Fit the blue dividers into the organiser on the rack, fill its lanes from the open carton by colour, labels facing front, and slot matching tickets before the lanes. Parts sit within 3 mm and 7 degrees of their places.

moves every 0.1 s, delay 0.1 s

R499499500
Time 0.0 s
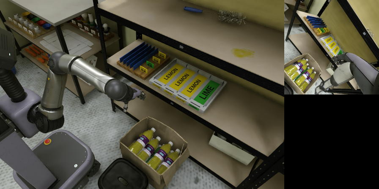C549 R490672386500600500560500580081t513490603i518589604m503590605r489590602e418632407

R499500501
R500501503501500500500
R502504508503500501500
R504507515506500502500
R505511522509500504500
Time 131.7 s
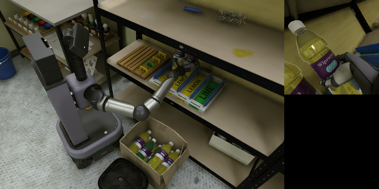C549 R579702502523504597597498477059t512507605i517578606m502578606r489578602e499721411

hold
R500500502498500500500
R502503505498499500500t503526496
R502506505498499500500
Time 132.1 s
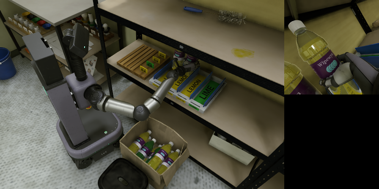C549 R579703503523504597597498477059t512507605i517578606m502578606r489578602e499721411

R501508504t502520498i501491501m500495500r501495500
Rt501507500i500497500m500498500r500498500
Rt501499500i500501500m500501500r500501500
Rt501498500i500502500m500502500r500502500
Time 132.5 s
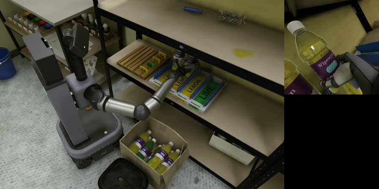C549 R580705504522505597598498478062t511505605i516579606m502579606r488580602e499722412

Rt502498500i500502500m500503500r500503500
Rt501497501i500503500m500504500r500504500
Rt502488499i501505499m501509500r501508500
Rt501488499i502506499m501507500
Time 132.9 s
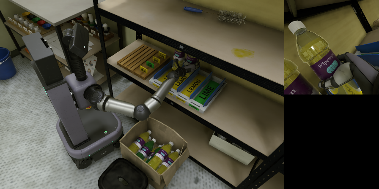C549 R580705504522505597598498478074t512499605i516586605m502584606r488585602e499722412

Rt501492499i502504499r501503500
Ri501503499
Ri501502499
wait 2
R499500501i500501500
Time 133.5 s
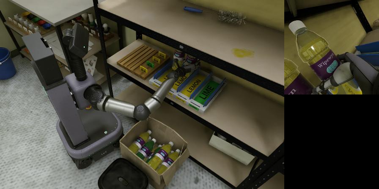C549 R580705504522506597598498478081t513491604i518590604m503588606r489588602e499722412

hold
Ri500501500
Ri499499500
R500499500
hold
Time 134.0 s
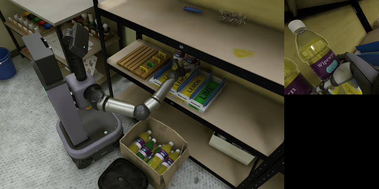C549 R580706504522506597598498478081t513491604i518589604m503588606r489588602e499722412

hold
R499499501501502500500t500501500m500498499r500499500
R499500502503503500500
R499500502504505501500i500503499
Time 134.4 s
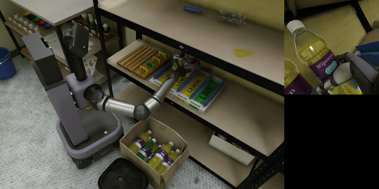C549 R580706504523505597597498477081t513492604i517587605m503587605r489588602e499722412

R500500502505505501500t500506501i500501500m500496500r500497500
Rt500514501m500488501r500489500
R500499501m500487500r500489500
Rt500503501i500497501m501500500r500497500
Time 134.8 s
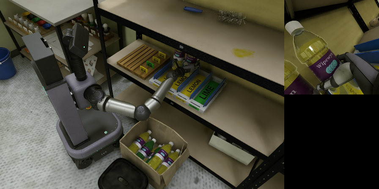C549 R580706504527501596596500473075t513497605i517588605m503582605r489584602e500724413

Rt500511501i500491502m500501500r500499500
R500499500t501525500i500485503m500498500r500499500
Rt501533498i500484503m500493500r500496500
Rr501494500
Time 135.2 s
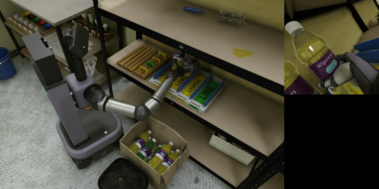C549 R580706504527501596596500473066t513502605i517582606m503579605r489580602e500724413

Rt501530495i500484501m500491499r501493500
R500495500
R499492501r500493500
R499488501498501500500t501528496i499489501r500493500
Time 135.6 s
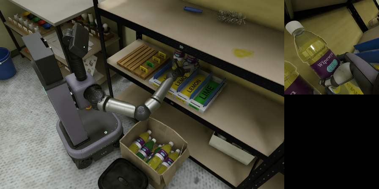C549 R580706504527501596596501473058t513506605i518577607m503577605r490578602e500724413

R499486501496501500500
R498487501
hold
R497493501499500500500t505527496i501489501m501492500r501492500
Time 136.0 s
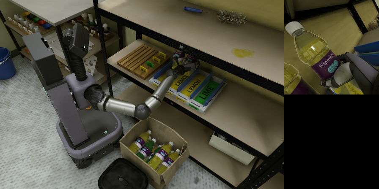C549 R581703505528504596596500472058t510507605i516578607m502577605r489578602e500722414

hold
hold
hold
R498499501501498501500
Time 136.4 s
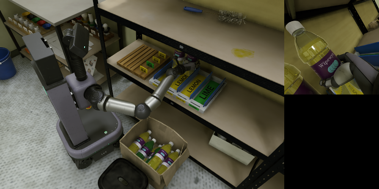C549 R581703505528505596596500472058t511507605i516578607m503576605r489578602e500721414

R498502501503497501500t505528496i501490501
R499504501503497501500
R499506500t504521498i500492501m501494500r500494501
Rt501507500i500497500m500498500r500498500
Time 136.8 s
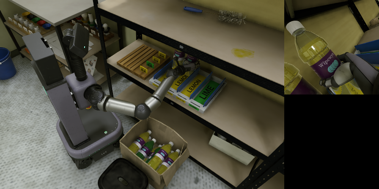C549 R580704505526502597597502474058t512507605i517578607m503576605r489578602e500722413

R498499500t500499500i500501500m500501500r500501500
Rt500498500i500502500m500502500r500502500
Rt501498500i500502500m500503500r500503500
Rt501498500i500503500m500504500r500504500
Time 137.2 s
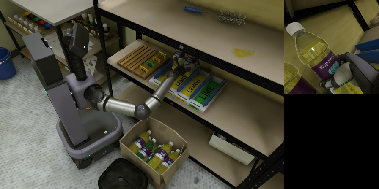C549 R580704505525502597597502475064t510503605i516581606m503579605r488580602e500722413

Rt502489499i501505499m500508500r501508500
Rt503487498i502507498m501507500r501506500
Ri502505498
Rt501497500i502505498
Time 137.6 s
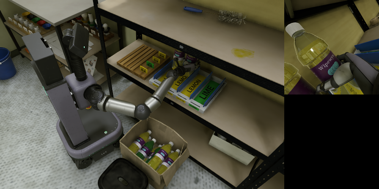C549 R580704505526502597597502474081t513491603i517587605m503586605r489587602e500722413

Rt500501501i502505498
R499499500t500502501i501505498m500501500r500501500
R500499499
R499499495
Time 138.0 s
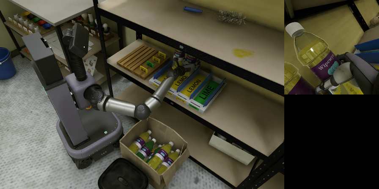C549 R580705505525502597597502475081t513491604i519590604m503587605r489588602e500722413

R497499490i500501500
R492499480i499500500
R486498469
R486498468i499498501
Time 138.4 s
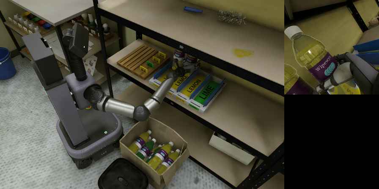C549 R579704500526502597597502474081t513492604i518590604m503588605r489588602e498723408

R489498477
Ri500498501
hold
hold
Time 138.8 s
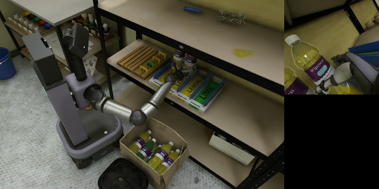C549 R576704494526502597597502474081t513492604i518588605m503588605r489588602e495723403

hold
R493499491497500502500
R485498480493501503500
R474497464488502506500
R465497453484503507500
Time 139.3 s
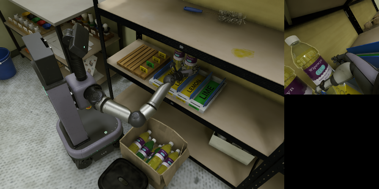C549 R573704489527508596596503473081t513492604i518588605m503588605r489588602e492722399

R459499446481503509500
R456501443480502510500
R456505443480501511500
R457511443480500512500
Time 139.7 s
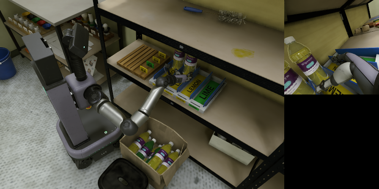C549 R560705470528531591595508468081t513492604i518588605m503588605r489588602e481725387

R458518445480499513500
R460526447481497515500e468513477
R463534451483496516500e468510480
R466540454484496517500
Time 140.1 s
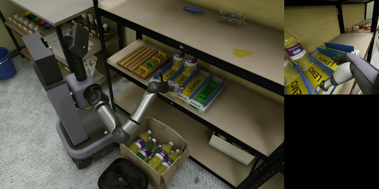C549 R547713453520552583593515468081t513492604i518588605m503588605r489588602e471730380

R468546457485496517500
R470549459485496517500
R471552461486497517500
R473554463486498517500
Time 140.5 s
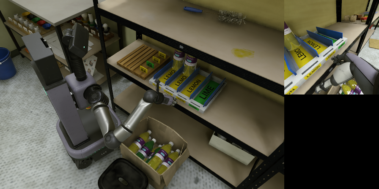C549 R536729439506567574591528468081t513492604i518588605m503588605r489588602e460733375

R473555464486499517500
R474556464485499517500
R475556465485500516500
R475557465485501516500
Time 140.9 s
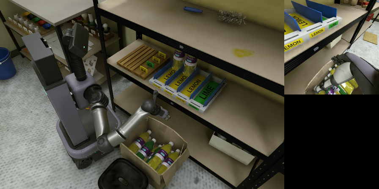C549 R528745428493577564586537465081t513492604i518588605m503588605r489588602e453736373

R476557466485502515500e474498495
R476558466485502515500e477494496
R476558467485502515500
R476557467485502515500
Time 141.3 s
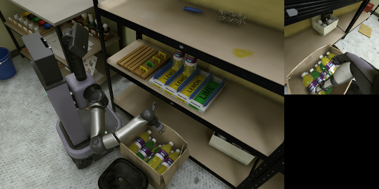C549 R520764417481584551578545456081t513492604i518588605m503588605r489588602e445736371

R479549472487502512500
R484539477489501510500
R490524486
hold
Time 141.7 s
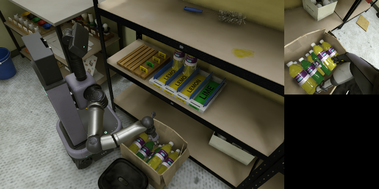C549 R513781407469587539570549448081t513492604i518588605m503588605r489588602e440733371

R498504498
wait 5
R501499501
hold
hold
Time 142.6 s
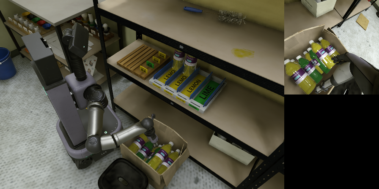C549 R513782406468587538570549448081t513492604i518588605m503588605r489588602e440733370

hold
R500507508502501498500t500504501i500496501m500496500r500496500
R500515516504501495500t500512501i500488501m500489500r500488500
R500528528508501491500t500513500i500488500m500488500r500488500
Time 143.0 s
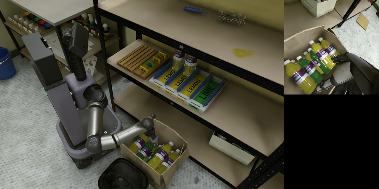C549 R513784408470587540571548448074t513496605i518582606m503583605r489584602e440734371

R500537536511501488500t500510500i500490500m500489500r500488500
R500543543513501486500t500503499i500498499m500495499r500495500
R500546545514501485500i500501500m500499500r500496500
R500547546514501485500t500509500i500496500m500498500
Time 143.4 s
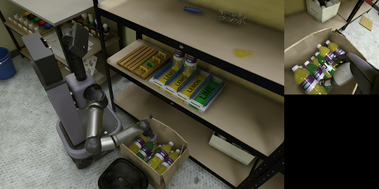C549 R514795419481585549576545452056t513505605i518574605m503573605r489573602e438736371

R500547546514502485500t499502500i500497500
R500547546512502487500t500511500i500494500m500496500
R500548545511502490500t500498500i500499500m500499500e515531508
R501549543508502494500e520536512
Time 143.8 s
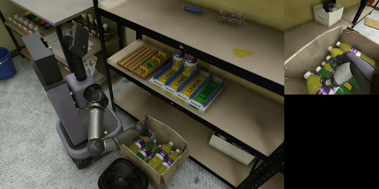C549 R514812435496578563582538457045t513512605i517570605m504571605r489572602e441745372

R502549540505502498500e524539516
R503550536501503503500i500501500e531536519
R504550533497503508500e536534522
R504544527495503510500e533529522
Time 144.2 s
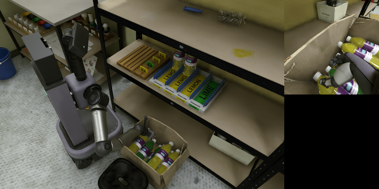C549 R515828448497575566580541456051t513508605i518571606m504571605r489572602e450757378

R504534520495503509500
R503521512497502506500
hold
R500504503
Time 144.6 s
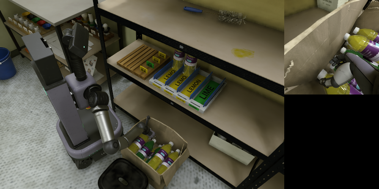C549 R517837453493577563575545453051t513508605i518571606m504571605r489572602e457763383

hold
hold
hold
R500499500
hold
R500499499
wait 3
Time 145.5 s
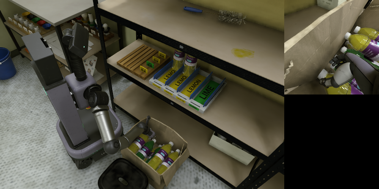C549 R516837453493577563575546453051t513508605i518571606m504571605r489572602e457763383

R497509503500498501500
R494517505501497501500
R492522507
R492522507501498501500
